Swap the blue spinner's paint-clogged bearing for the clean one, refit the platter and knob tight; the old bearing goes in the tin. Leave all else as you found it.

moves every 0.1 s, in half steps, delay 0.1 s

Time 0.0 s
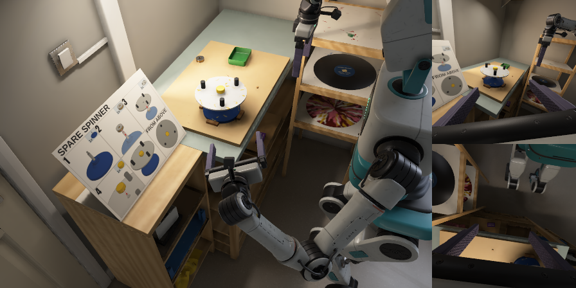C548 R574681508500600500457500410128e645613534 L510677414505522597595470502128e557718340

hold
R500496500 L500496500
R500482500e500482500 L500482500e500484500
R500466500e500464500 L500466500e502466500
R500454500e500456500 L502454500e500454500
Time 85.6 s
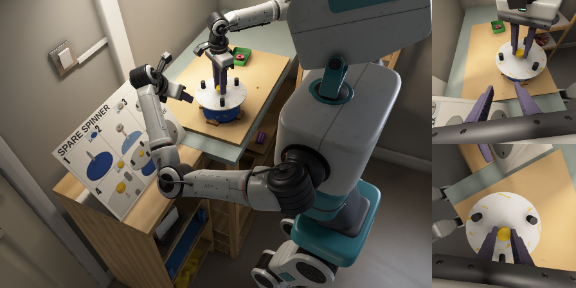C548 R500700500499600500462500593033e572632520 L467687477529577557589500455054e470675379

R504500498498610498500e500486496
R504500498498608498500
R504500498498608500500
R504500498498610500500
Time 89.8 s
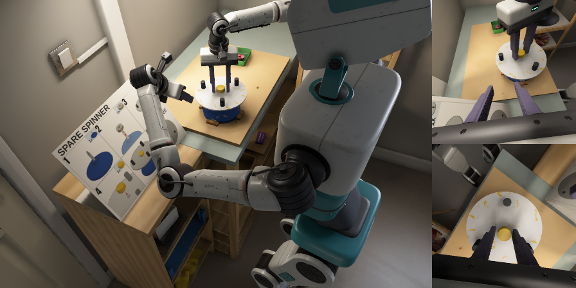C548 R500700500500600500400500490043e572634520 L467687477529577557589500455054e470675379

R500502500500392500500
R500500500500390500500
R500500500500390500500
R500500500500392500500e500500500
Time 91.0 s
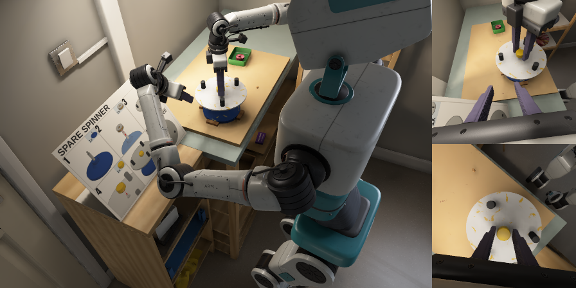C548 R500700500500600500505500400042e572637521 L467687477529577557589500455054e470675379

hold
hold
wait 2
R500500498498546500500
R500500498498592500500
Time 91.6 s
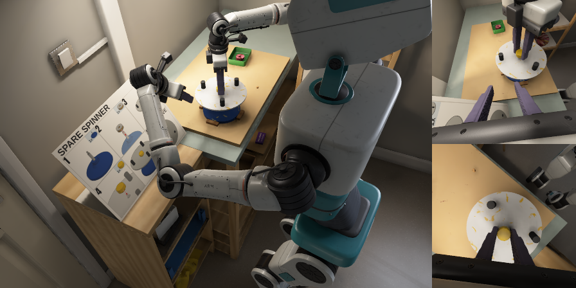C548 R500700500500600500505500400033e572637521 L467687477529577557589500455054e470675379

R500500498500608500500
R500500498498610500500e504492500
R500500498498610500500
R500500500500610500500
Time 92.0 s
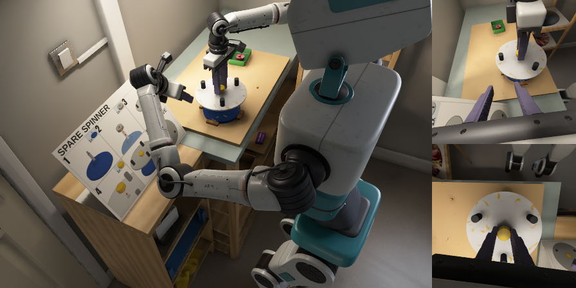C548 R500700500500600500436500423033e572636521 L467687477529577557589500455054e470675379

R500500500500610500500
R500500500498610500500e506490500
R502500500500610500500
R502500500500610500500
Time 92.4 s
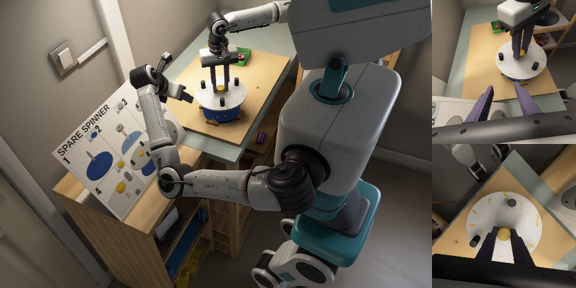C548 R500700500500600500400500495033e572634520 L467687477529577557589500455054e470675379

R502500500500608500500
R502500500500608500500
R502500500500610500500
R502500500500610500500e502486498
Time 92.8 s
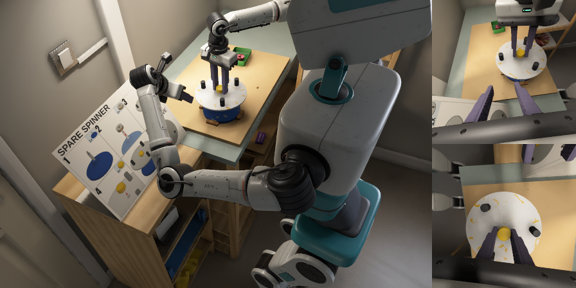C548 R500700500500600500428500570033e572633520 L467687477529577557589500455054e470675379

R502500498500610500500
R502500498500610500500
R502500498500610500500
R502500498500610500500
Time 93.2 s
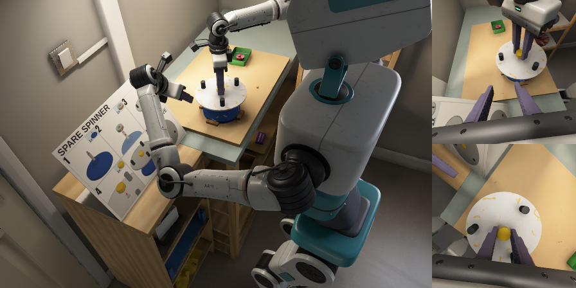C548 R500700500500600500503500600033e572631520 L467687477529577557589500455054e470675379

R502500498500608500500e500486496
R502500498500608500500
R502500498498610500500
R502500498498610500500
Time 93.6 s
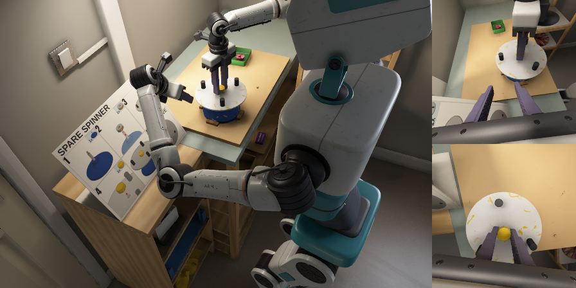C548 R500700500500600500575500566033e572629519 L467687477529577557589500455054e470675379

R502500498500610500500
R502500498500610500500e500484496
R502500498498608500500
R502500498498608500500
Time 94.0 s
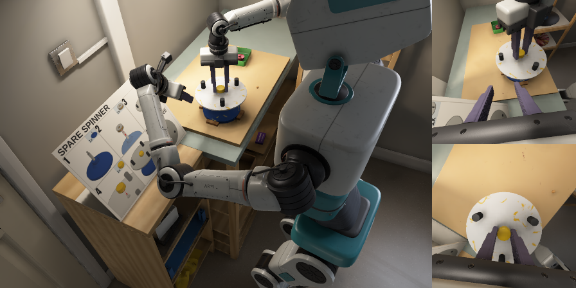C548 R500700500500600500599500489033e572626518 L467687477529577557589500455054e470675379

R500500498500610500500
R500500498500602500510
R500500498500564500509
R500500498500524500500
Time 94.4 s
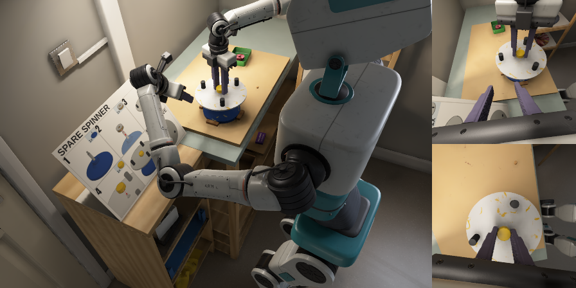C548 R500700500500600500561500421033e572624518 L467687477529577557589500455054e470675379

hold
hold
hold
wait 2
R500500500500454500500
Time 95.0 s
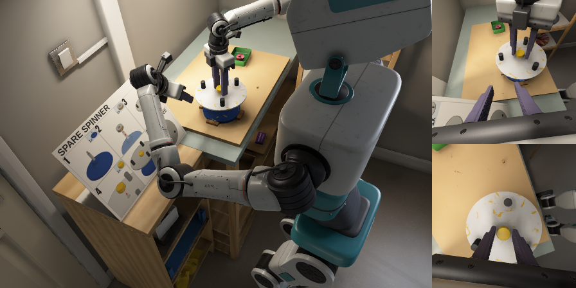C548 R500700500500600500553500415042e572624518 L467687477529577557589500455054e470675379

R500500500500408500500e502506502
R502502500500392500500
R500500500500390500500
R500500500500390500500
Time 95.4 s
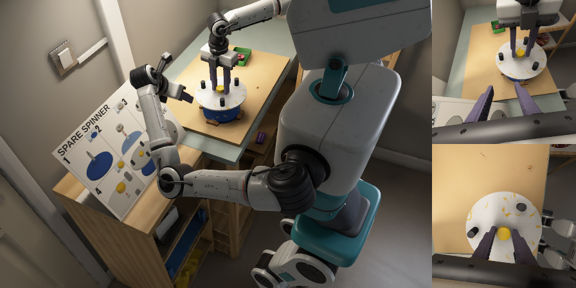C548 R500700500500600500589500454042e573625518 L467687477529577557589500455054e470675379

R500500502500392500500
R500500500500392500500
R500500500500390502500e500506502
R500500500500390500500
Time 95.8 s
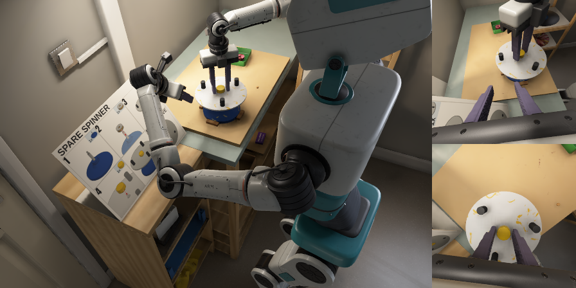C548 R500700500500600500594500534042e572628519 L467687477529577557589500455054e470675379

R500500500500390500500
R500500500500392500500
R500500500500392502500
R500500500500390502500
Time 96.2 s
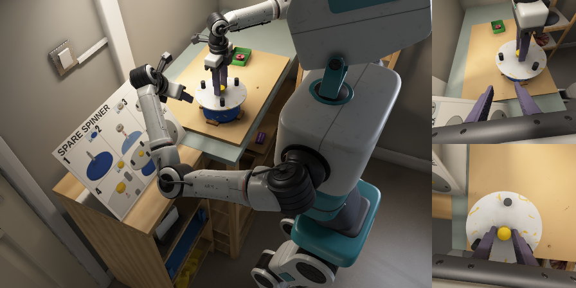C548 R500700500501600500539500592042e572630519 L467687477529577557589500455054e470675379

R500500500502390500500e498502500
R500500500502392500500
R500500500500392500500
R500502500500390500500
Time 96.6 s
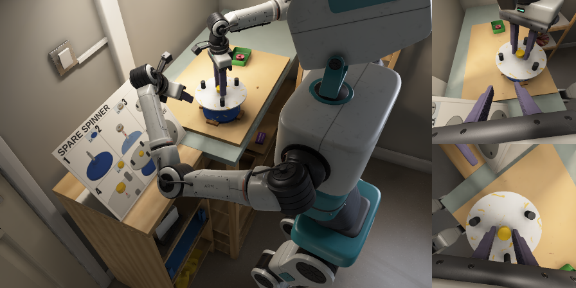C548 R500700500500600500450500587042e572633520 L467687477529577557589500455054e470675379

R500500500500390500500
R500500500500390500500
R500500500500392500500e500502500
R500500500500392500500
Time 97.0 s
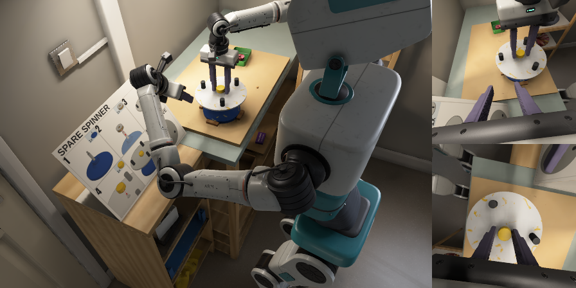C548 R500700500500600500405500532042e572634520 L467687477529577557589500455054e470675379

R500500500500390500500
R500500500500390500500
R500500500500392500500
R500500500502392500500
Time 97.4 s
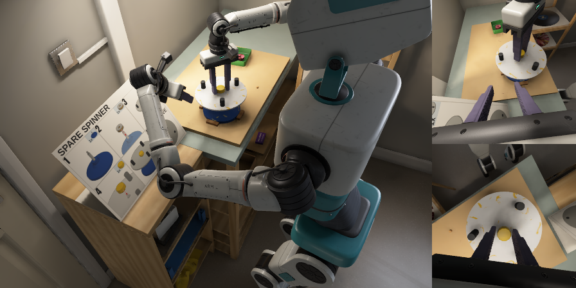C548 R500700500500600500412500452042e572636521 L467687477529577557589500455054e470675379

R500500500502390500500e500500500
R500500500500390500500
R500500500500398500500
R500500500500436500500
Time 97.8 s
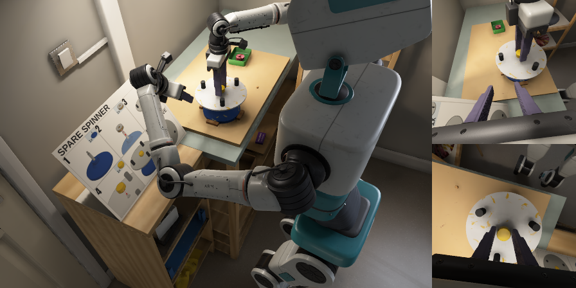C548 R500700500500600500475500403042e572637521 L467687477529577557589500455054e470675379

R500500500
hold
R500500500500500500476
hold
hold
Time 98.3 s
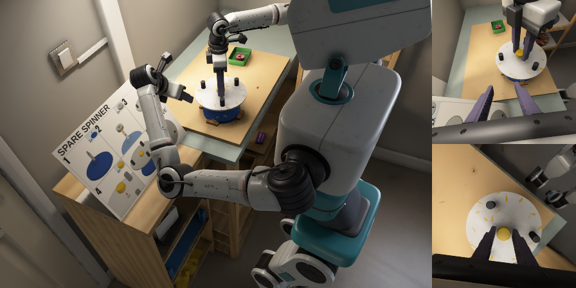C548 R500700500500600500504500400042e572637521 L467687477529577557589500455054e470675379

hold
hold
hold
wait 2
R500500498500546500500
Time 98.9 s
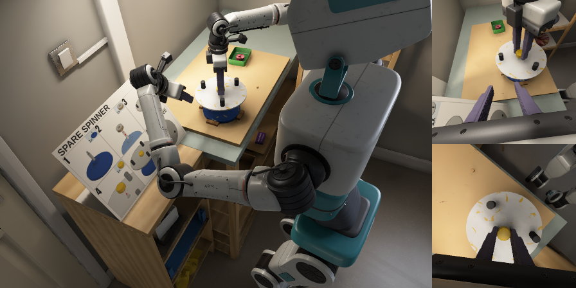C548 R500700500500600500504500400033e572637521 L467687477529577557589500455054e470675379

R500500498500592500500
R500500498500608500500e498490498
R500500498500608500500
R500500500500608500500
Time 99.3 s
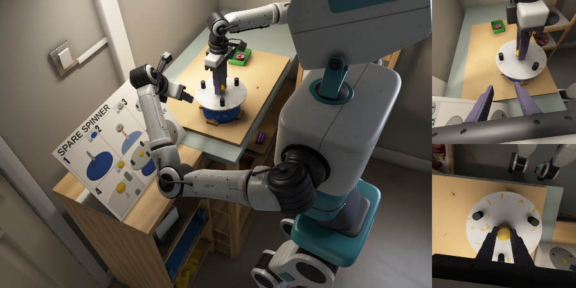C548 R500700500500600500443500418033e572636521 L467687477529577557589500455054e470675379

R500500500498610500500
R500500500498610500500
R502500500500610500500e500488498
R502500500500610500500
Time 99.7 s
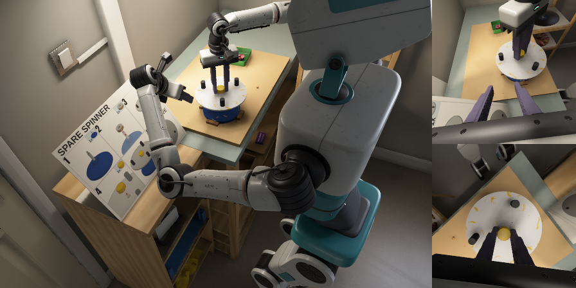C548 R500700500500600500401500486033e572636520 L467687477529577557589500455054e470675379

R502500500498608500500
R502500500498608500500
R502500500500610500500
R502500500500610500500e500488498
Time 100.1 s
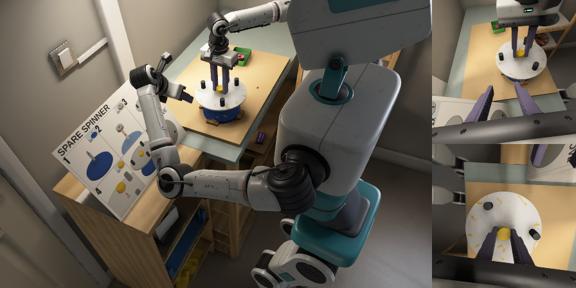C548 R500700500500600500422500562033e572634520 L467687477529577557589500455054e470675379

R502500498498610500500
R502500498498610500500
R502500498498608498500
R502500498498608498500
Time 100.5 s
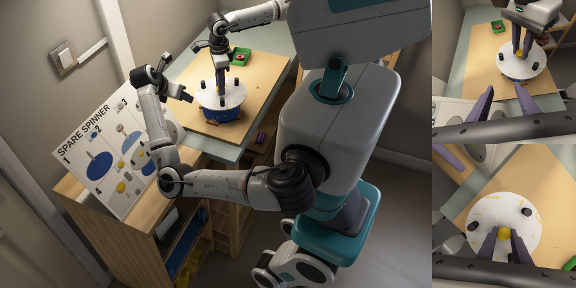C548 R500700500500600500503500600033e572632520 L467687477529577557589500455054e470675379

R502500498498610500500e504486498
R502500498498610500500
R502500498498608500500
R502500498498608500500
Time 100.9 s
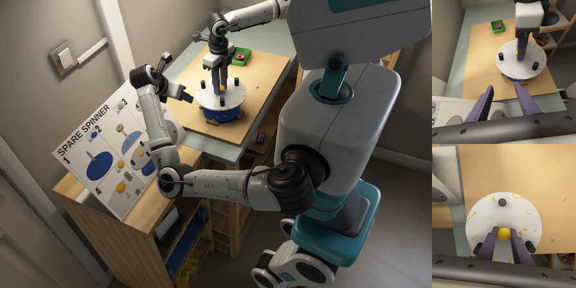C548 R500700500500600501575500566033e572629519 L467687477529577557589500455054e470675379

R502500498498610500500
R502500498498610500500
R502500498498608500500e502486496
R502500498498608500500
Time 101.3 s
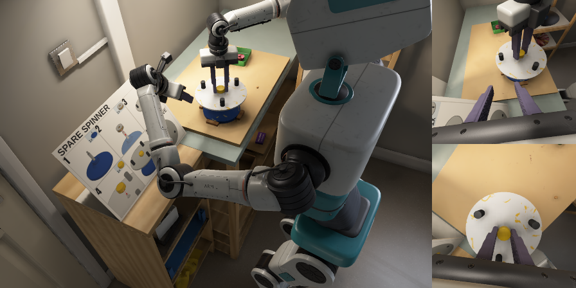C548 R500700500500600500600500500033e572628519 L467687477529577557589500455054e470675379

R502500498500610500500
R500500498500610500500
R500500498500602500510
R500500498500564500500
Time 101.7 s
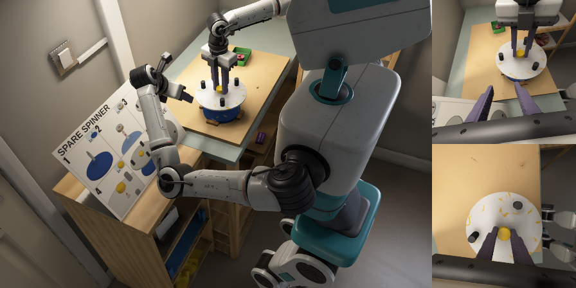C548 R500700500500600500562500421033e572624518 L467687477529577557589500455054e469675379

hold
hold
R500500500500500502500
hold
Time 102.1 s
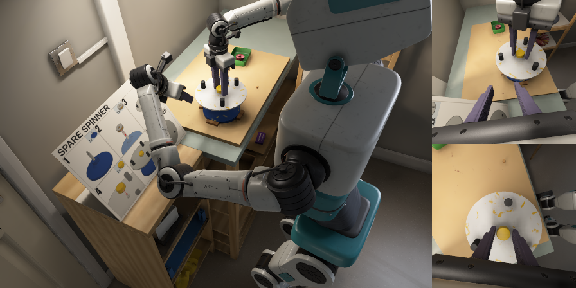C548 R500700500500600500554500416043e572624518 L467687477529577557589500455054e469675379

hold
hold
R500500500500454500500
R500500500500408500500e498506502
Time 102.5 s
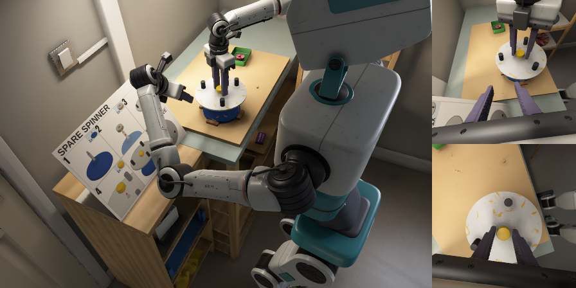C548 R500700500500600500557500418043e573624518 L467687477529577557589500455054e470676379

R500500500500392500500
R500500500500392500500
R500500502502392500500
R500500502502390500500
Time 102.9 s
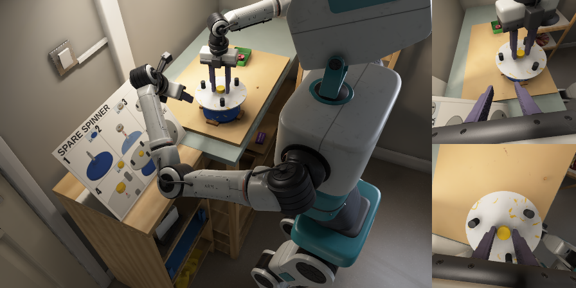C548 R500700500500600500599500484043e572626518 L467687477529577557589500455054e470675379

R500500500500390500500
R500500500500390500500e502506502
R500500500500392500500
R500500498500392500500
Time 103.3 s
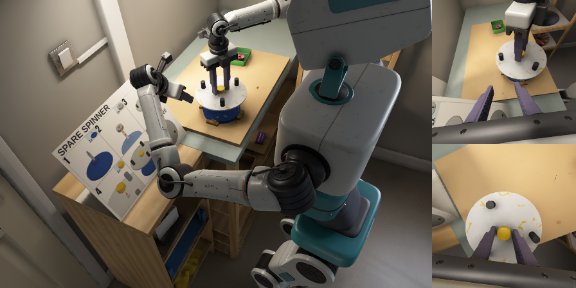C548 R500700500500600500578500562043e572629519 L467687477529577557589500455054e470675379

R500500500500390500500
R500500500500390500500
R500500500500390502500
R500500500500392500500e502504502
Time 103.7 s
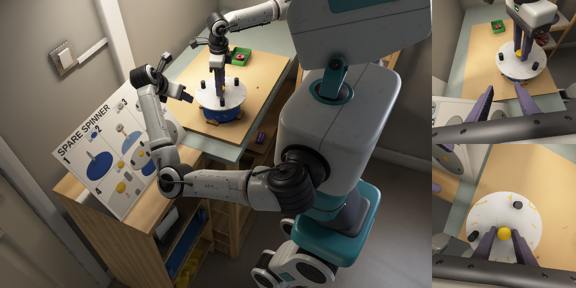C548 R500700500500600500508500600043e572631520 L467687477529577557589500455054e469675379

R500500500500392500500
R500500500500390500500
R500500500500390500500
R500500500500392500500
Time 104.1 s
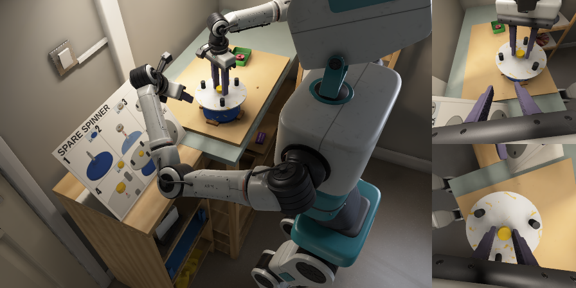C548 R500700500500600500432500574043e572633520 L467687477529577557589500455054e470675379

R500500500500392500500e500502500
R500500500500390500500
R500498500500390500500
R500500500500390500500
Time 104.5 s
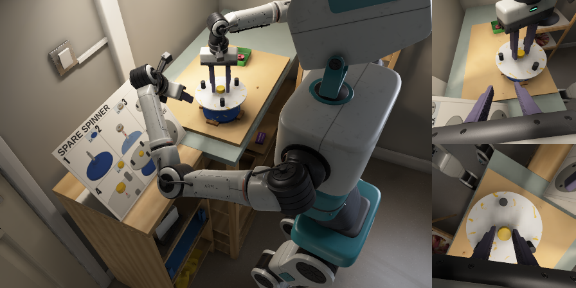C548 R500700500500600500400500501043e572634520 L467687477529577557589500455054e470675379

R500500500500392500500
R500500500500392500500
R500500500500390502500e500498500
R500500500500390502500
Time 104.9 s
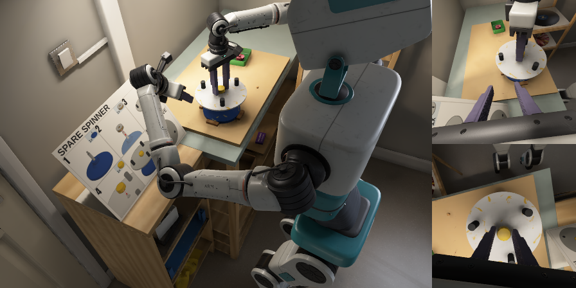C548 R500700500500600500439500420043e572636521 L467687477529577557589500455054e470675379

R500498500502390500500
R500500500502398500500
R500500500500438500500
R502502500500478500500
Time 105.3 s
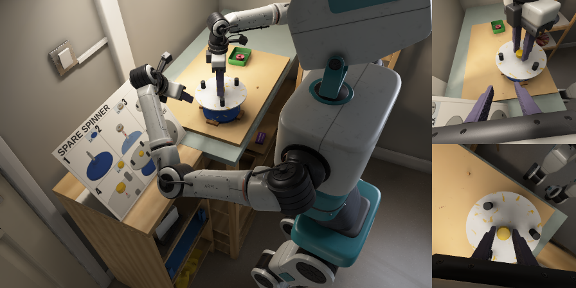C548 R500700500500600500501500400043e572637521 L467687477529577557589500455054e470675379

hold
R500500500500500500476
hold
hold
hold
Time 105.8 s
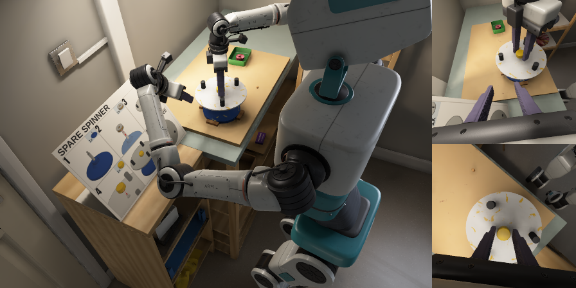C548 R500700500500600500505500400034e572637521 L467687477529577557589500455054e470675379

hold
hold
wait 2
R500500498500546500500
R500500498500592500500
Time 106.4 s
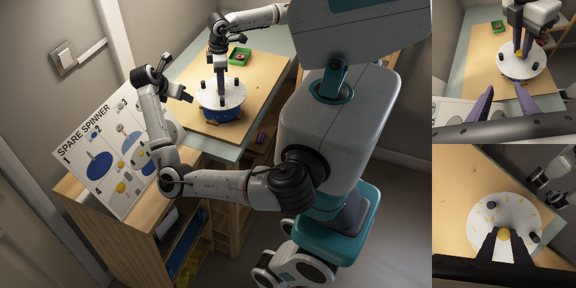C548 R500700500500600500505500400033e572637521 L467687477529577557589500455054e470675379

R500500498498608500500
R500500500498610500500e498488498
R500500500500610500500
R500500500500610500500
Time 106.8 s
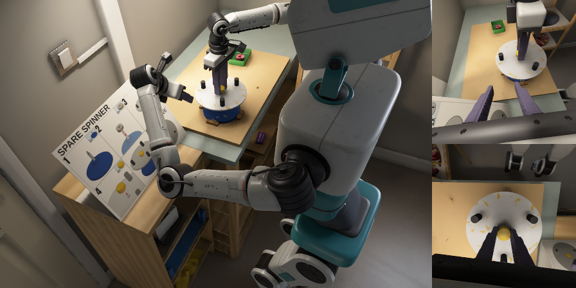C548 R500700500500600500436500424033e572636521 L467687477529577557589500455054e470675379

R500500500498610500500
R500500500498610500500
R500500500498610500500
R502500500500610500500
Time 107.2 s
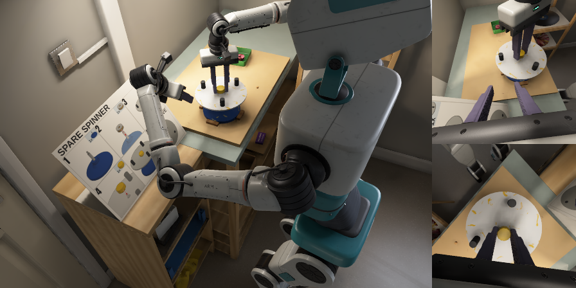C548 R500700500500600500400500496033e572635520 L467687477529577557589500455054e470675379

R502500500500610500500e502488498
R502500500500610500500
R502500500500610500500
R502500500498610500500
